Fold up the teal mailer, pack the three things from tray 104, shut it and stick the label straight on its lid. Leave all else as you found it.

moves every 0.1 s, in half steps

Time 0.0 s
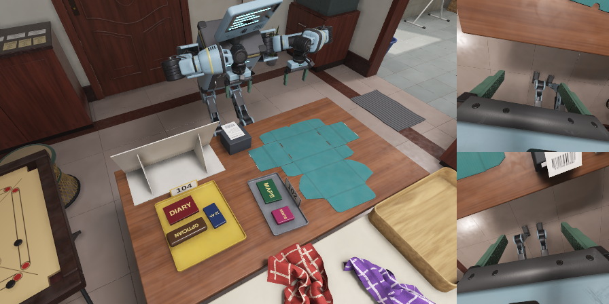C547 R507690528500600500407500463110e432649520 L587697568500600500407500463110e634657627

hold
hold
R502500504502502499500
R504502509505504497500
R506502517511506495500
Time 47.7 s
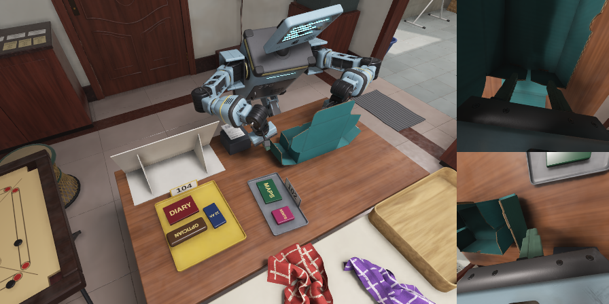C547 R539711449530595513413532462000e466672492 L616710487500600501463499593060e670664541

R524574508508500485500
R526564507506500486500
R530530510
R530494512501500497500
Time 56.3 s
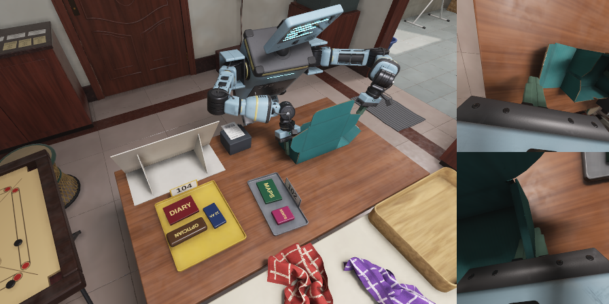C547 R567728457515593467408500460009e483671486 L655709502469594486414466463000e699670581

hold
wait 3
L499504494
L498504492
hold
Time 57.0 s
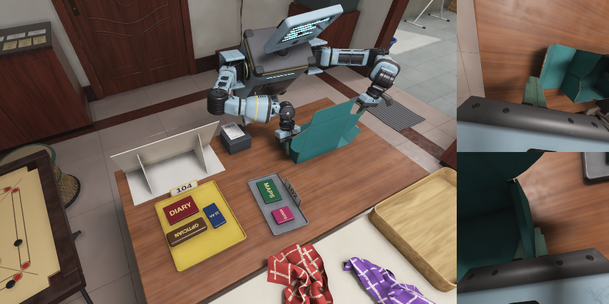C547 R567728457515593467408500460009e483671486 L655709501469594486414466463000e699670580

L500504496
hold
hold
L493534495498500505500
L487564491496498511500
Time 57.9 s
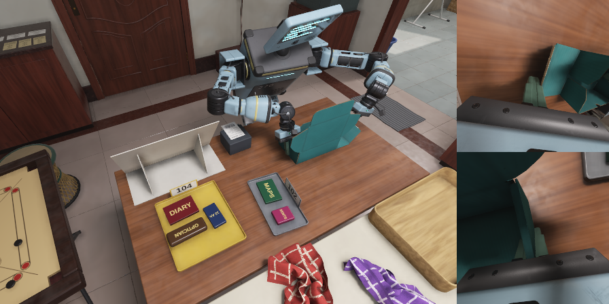C547 R567728457515593467408500460009e483671486 L648721498462591482417458464000e699676579

L466532481e491502478
R498536492 L463538480
L476504483
L484484490
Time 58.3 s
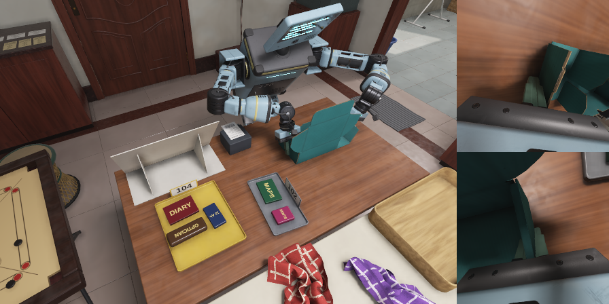C547 R567728457515593467408500460009e483671487 L642725495462591483417458464000e697676574

L480466487
L471460483
L460462478
L454470474
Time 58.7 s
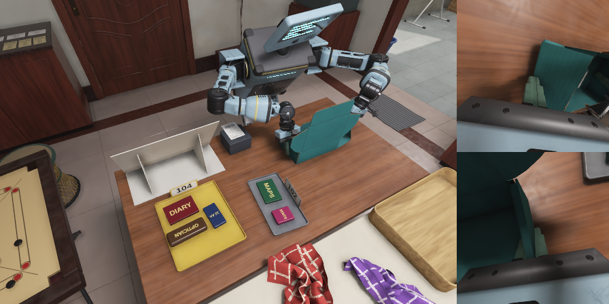C547 R567728457515593467408500460009e483671487 L637717493462591482417458463000e695673570

L446482473e479482462
L444492472
L441502471
L440510470500502504500
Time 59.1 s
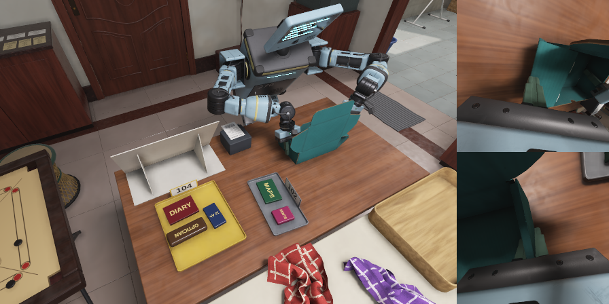C547 R567728457514593467408500460009e483671486 L628710489463591482417459463000e691669563

L457504477497500513500
L480498487496500518500
L495502494496500513500
hold
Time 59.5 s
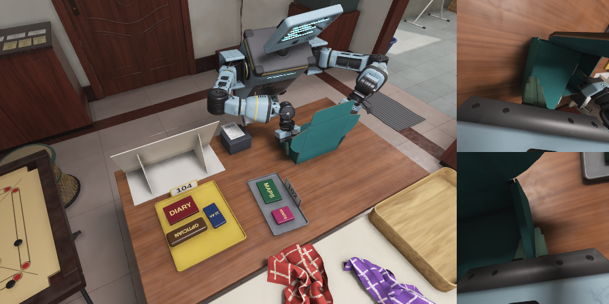C547 R567728457514593467408500460009e483671487 L623707487455587479421450465000e690670562

L497506495
hold
hold
L514516502497500508540
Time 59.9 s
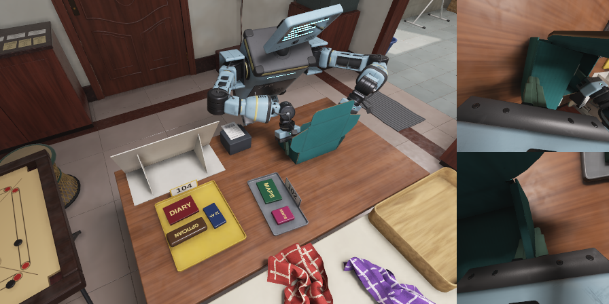C547 R567728457514593467408500460009e483671487 L623707487454586479421450465000e690670562

L523522506495500516540
L506520499496500513540
L475508486499500503536
L458500479505500488500e471474456
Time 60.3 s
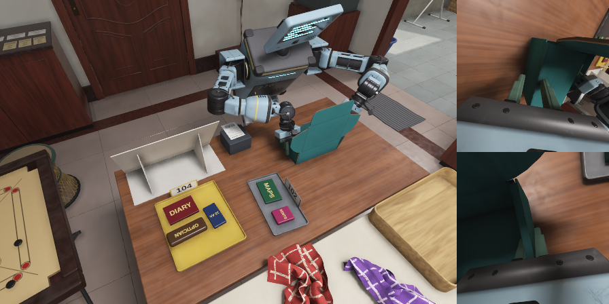C547 R567728457514593467408500460009e483671487 L624709487448582476425443467040e692674566

L457500477509500478500
L459506476507498474500
L461516475503496474500
L473514482500496482500
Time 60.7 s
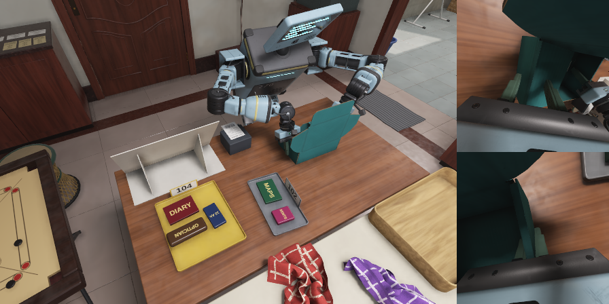C547 R567728457514593467408500460009e483671487 L615709483463591479417458464048e684667554

hold
hold
hold
L500506496501500497500
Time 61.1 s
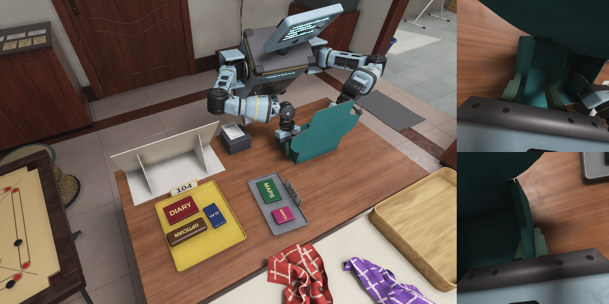C547 R567728457514593467408500460009e483671487 L613710483466592479416460463048e682666553

L501516493502498481500
L501528488501496466500
L502532486496494462500e463470471
L503532487493494463500e464472473
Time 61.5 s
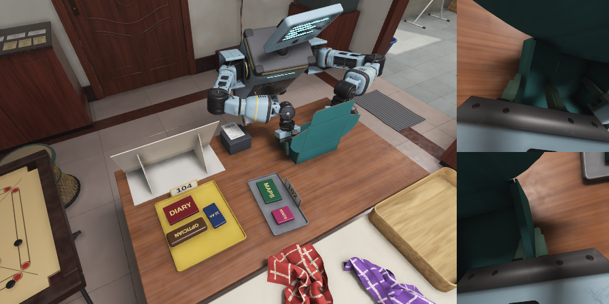C547 R567728457514593467408500460009e483671487 L613714481485596477411477461048e677662548

L505534488492496462500e462476472
L508536489494498461500
L511532495491500469500
L512518496488500481500
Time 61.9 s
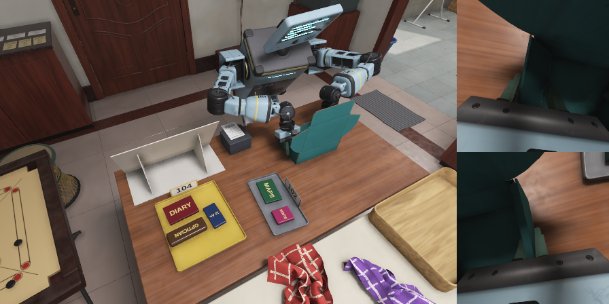C547 R567728457514593467408500460009e483671486 L615720480511595471408499460048e670658543

L508510498492500493500
hold
L503504496500500500500
hold
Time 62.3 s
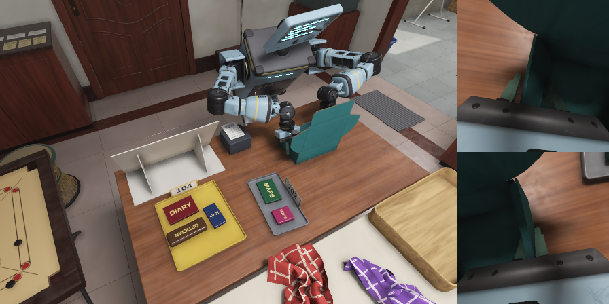C547 R567728457514593467408500460009e483671487 L616721481514593467408500460048e670658543

L503504496500500500460
L508504498499500498500
L513506498
L515508499499498498500
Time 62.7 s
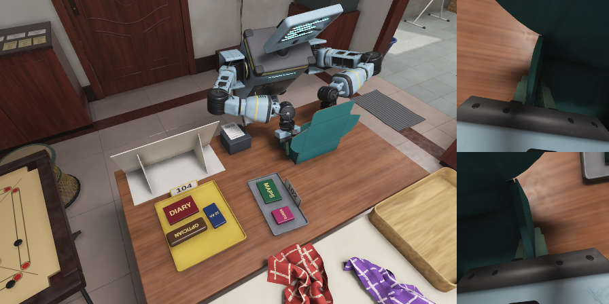C547 R567728457514593467408500460009e483671486 L618722481515593466408500460017e671658544

L512512496
L506522495
L506534495
L504544496
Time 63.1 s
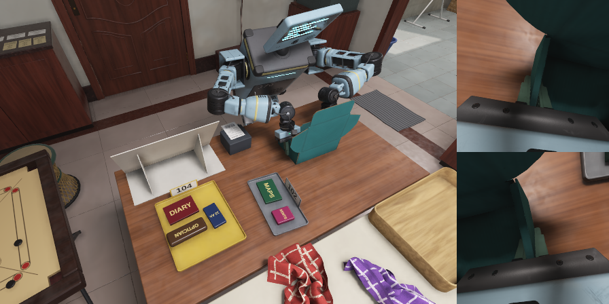C547 R567728457514593467408500460009e483671486 L619724481515593465409500459010e672660544

L503548496
L503542496e499514494
L503544496e497512495
L503542496
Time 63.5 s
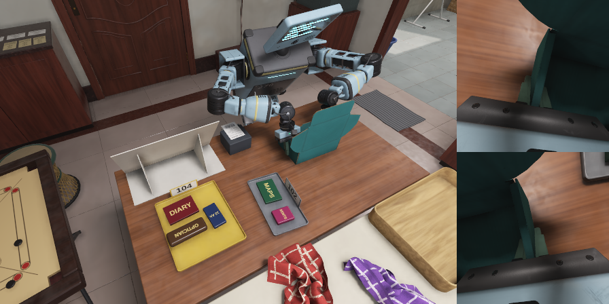C547 R567728457514593467408500460009e483671486 L619727481515593467409500459010e672661544

hold
hold
R502506495500500500500 L502504495500500500500
hold
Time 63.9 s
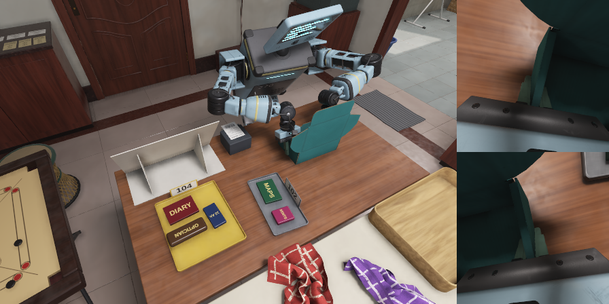C547 R567728457513594469408500460010e483671486 L619727481514594469409500459010e672661544

R503504492496500497506
hold
hold
hold
R500500500500500500500 L500500500500500500500
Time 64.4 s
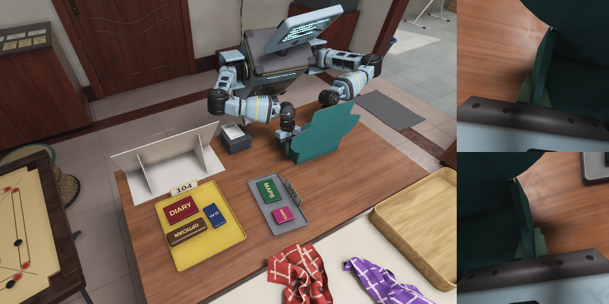C547 R567728457514594468408500460009e483671486 L619726481514594468409500459010e672661544

hold
hold
R501502497 L501502497
R501504497500500500540 L501504497499500498540
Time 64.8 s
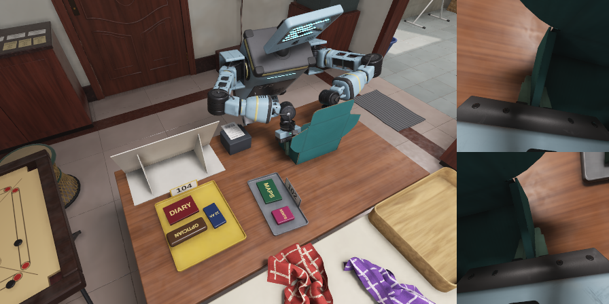C547 R567728457514594468408500460009e483671486 L619726481514594468409499459010e672661544

R499518498497500499500 L501518497496500497540
R496534497494502496500 L499534498496500496540
R496538500 L501540502498500496531
hold
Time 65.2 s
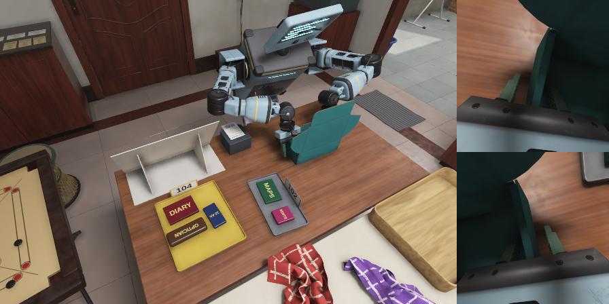C547 R567728456515593467408501460050e483672486 L619727480514593467409499459058e672661544

R496538500 L501538502
hold
hold
L502534499
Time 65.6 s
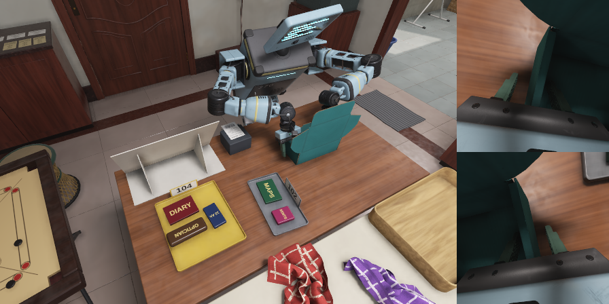C547 R567728457514594469408501460049e483672486 L619727481513594468409499459060e672662543

R495514498 L502518499
R496486500 L499498498
R493452504497500499500 L497476499493502495500
R492420511505498502500e498456505 L494456501496502497500e496472504
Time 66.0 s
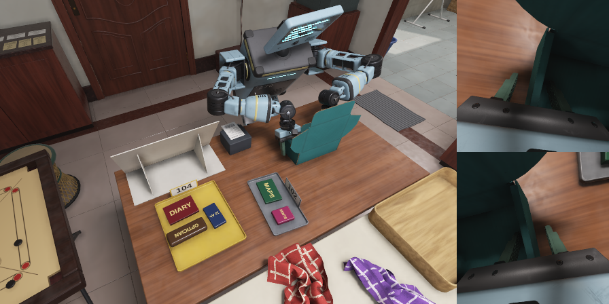C547 R566724457513594469408500461049e482670487 L618725481514594468408500460060e672661544

R492408520513496507500e504448507 L494440505503500501500e495464507
R491412522517494507500e508452507 L494436510511500504500e495466507
R491436518513480507500 L494434514514500506500
R489466514504462504500 L493434517515500508500
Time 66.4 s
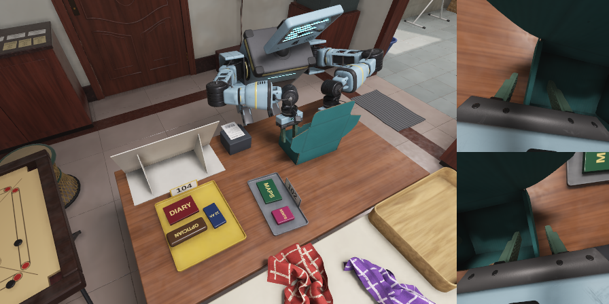C547 R564706461510597479411500454049e483660488 L617712483512596474408500460060e671654545

R489486510499454503500 L505446520513510504500
R490494507496452502500 L518462522511522504500
R493496508496452500500 L529480523505530502500
R493498508496452500500 L536492522503534501500
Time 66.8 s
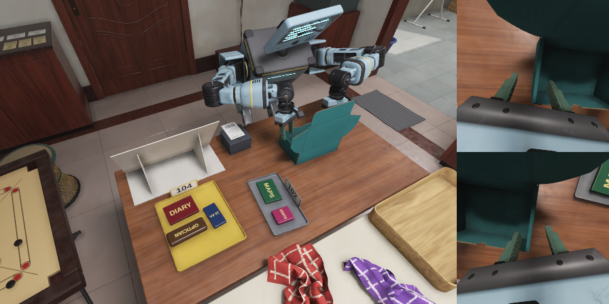C547 R562704463516597482433498426049e478662489 L620703488506598480404500473060e675652550

R492498506496452500500e479502506 L536500522500534500500
R492500506496452500500 L535500521500534500500e537508538
R492500506494452501500 L535498521500536500500e534508537
R492498506496452500500 L535496521500536500500e530510534
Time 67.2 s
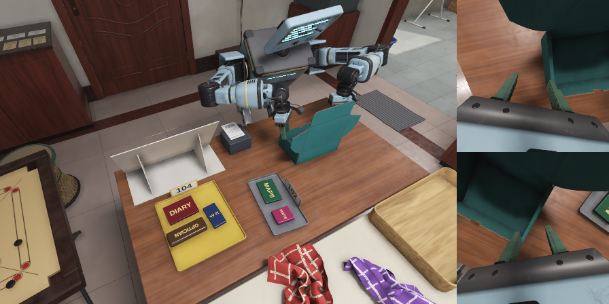C547 R560704464522597486463495407049e474663490 L627702492500598479400500499060e683654558

R492498506496452500500 L538500521502534499500e531514536
R490500507496452500500 L538500521502534499500e529514535
R491500509496450500500 L535498521500534500500e526514534
R492498506496452500500 L535498521500534500500e524512535
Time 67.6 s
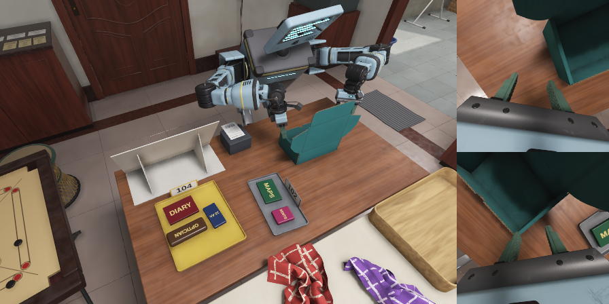C547 R558703466526596491498491400049e471665491 L635702497495598480403500525060e689657565

R492500506496454500500 L535500521500534500500
R492500506496456500500 L532498520502532499500
R495500503496468500500 L522498513502522499500
R498500501498486501500 L512500505500510500500
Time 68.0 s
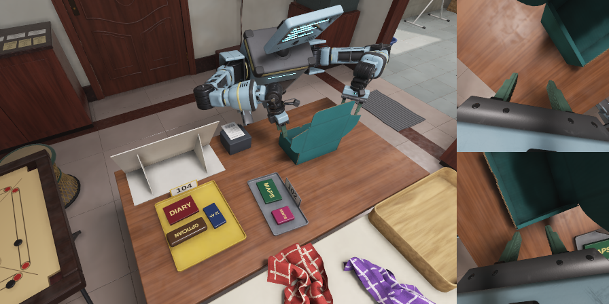C547 R557703467528596497528488405049e469667491 L642701501491598482411500545060e693660572

R500500500500496500500 L503502501500504500500
L500500500
hold
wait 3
L501500502
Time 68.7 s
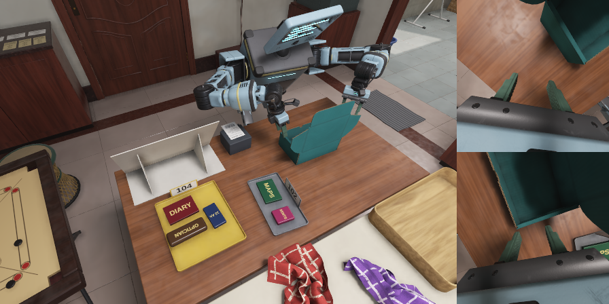C547 R557703467528596497530488405049e469667491 L642701501491598482412500547060e693660572

R498500501 L502498504
L502498504
hold
hold
R500498500
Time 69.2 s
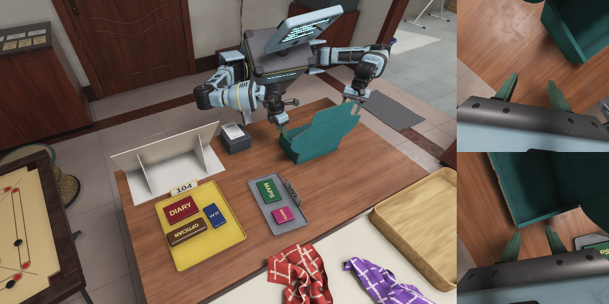C547 R557703467528596497530488405049e469667491 L642701501491598482412500547060e694660572

R501494502 L501496502
R501486502e504506498 L501488502e501506497
R500476500498500501500e505506497 L500476500e501506493
R499470498e506496499 L500468500e499496494
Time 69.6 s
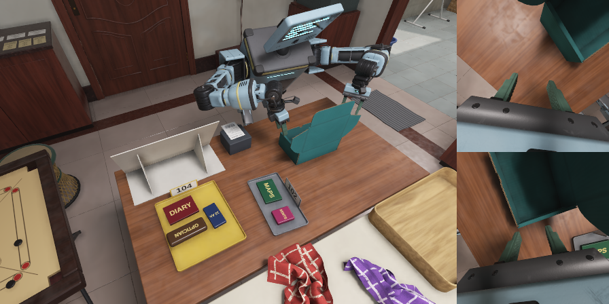C547 R557700468528596497530488405049e470667491 L642698502491598482412500547060e694661572

R500462500e507486501 L500462500e498488496
R501454502e507480501 L500454500e497480495
R500450500e508476503 L500452500e496478496
R500452500500500500500e508474503 L500452500e496476496
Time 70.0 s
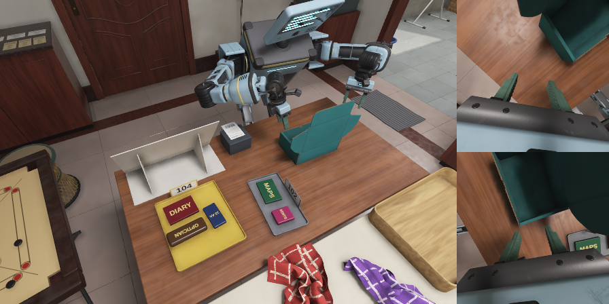C547 R557690468528596496530488405049e472663491 L642688502491598482412500547060e693657571

R500452500e506470504 L500452500e495470498
R500456500e504468504 L500456500e496468500
R500454500e504466504 L500454500e496468500
R500454500e504464504 L500454500499500498500e496466500
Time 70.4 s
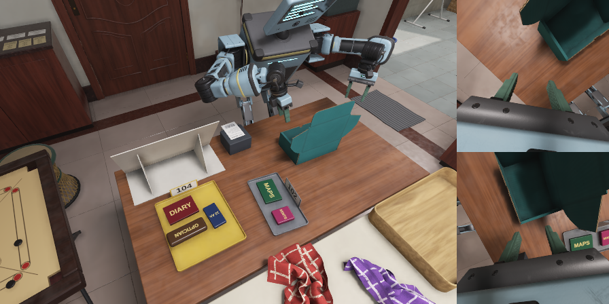C547 R557680468528596496530488405049e473656492 L642678502490598482412500547060e692650570

R500454500e504464504 L500454500e496464500
R500454500e504462504 L500456500e496464500
R502452499497500499500e504462504 L500452500e496464500
R500456500e504464504 L500456500e496466500
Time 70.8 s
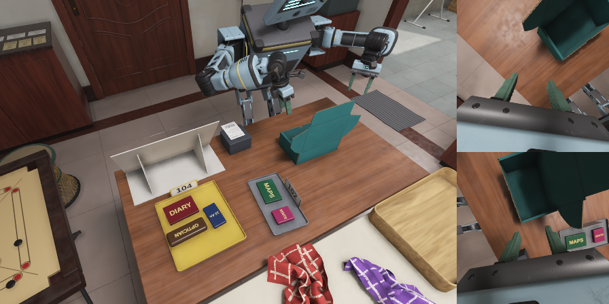C547 R557669468529596496530487405049e474648493 L642668502491598481412501547060e691642570

R500460500e504466504 L500458500498500501500e496468502
R500464500e504468504 L500464500e496470502
R500468500e503470505 L500468500e495472503
R500460500e504464507 L500462500e494466501
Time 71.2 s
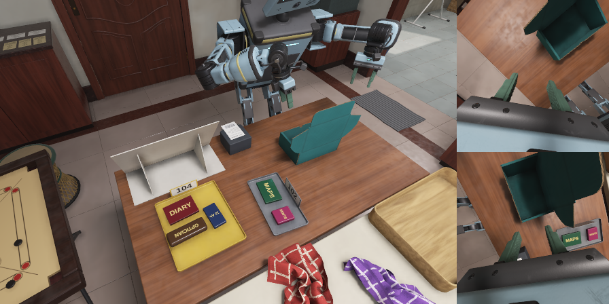C547 R557661468529596495530487405049e475641494 L642660502491598480412501547060e690636571

R500454500e506460508 L500454500e492462502
R500454500e504458509 L500454500e491458504
R500456500e504458512 L500458500e492458506
R500456500e504458513 L501458502e490460507
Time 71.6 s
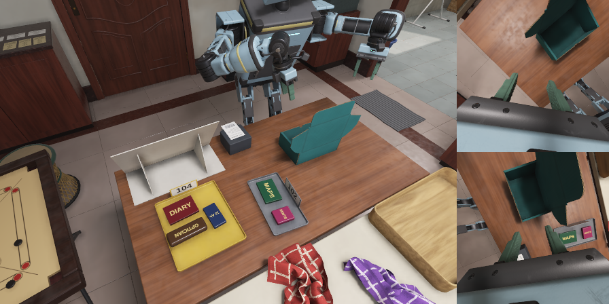C547 R557652468529596495530487405049e476632496 L642650502491598480412501547060e688627571

R500452500e505456515 L501452502e488458508
R500454500e506456517 L498454501e487456509
R501458502e507458519 L498458501e485458510
R500462500e506458521 L500462500e483462511
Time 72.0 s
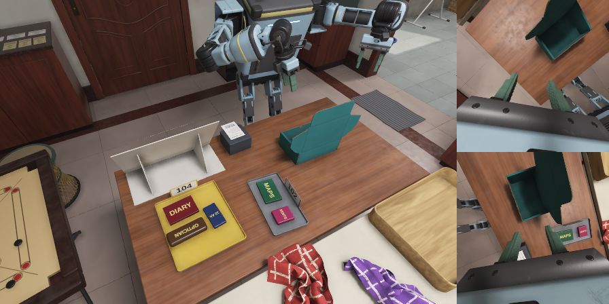C547 R557642468529596495530487405049e478623499 L642640502491598480412501547060e685618573

R499470498e507462523 L502470499e481466512
R502480499e509468527 L500480500e479472513
R502490499502500499500e511484521 L501492497502500499500e481486507
R501502497503500501500e510500511 L501502497503500501500e487502500
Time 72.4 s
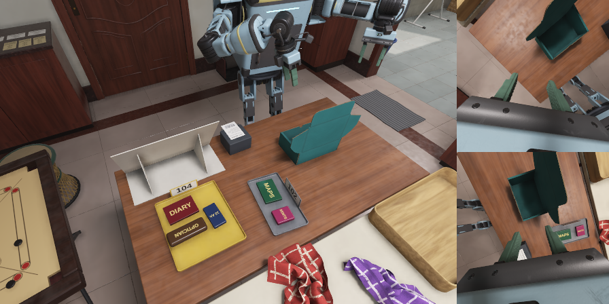C547 R557636468529596495530487405049e479616504 L642634502491598480412501547060e681612575

R499512498e507512501 L501512497e496512496
Le501506497
R500490500
hold
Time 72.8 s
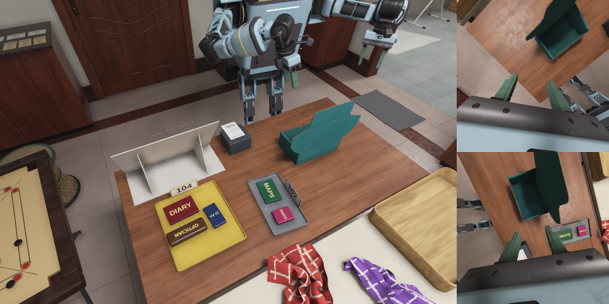C547 R557638467528596497530488405049e481617504 L642637501490598482412500547060e680614575

hold
B500499500
B502497498
B504495497
